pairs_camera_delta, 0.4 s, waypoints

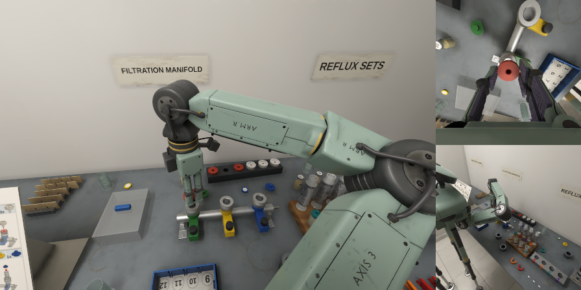R -73 124 447, 0 83 56, 49 48 -72, 38. Base. Camera 1354, 0 -83 -55

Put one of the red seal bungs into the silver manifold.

position x=+0 y=+8 z=+7 rotation rx=-0.1 ry=-0.1 rz=+0.1 grip=-8 | base forward=+0 left=+0 turn_left=+0.0
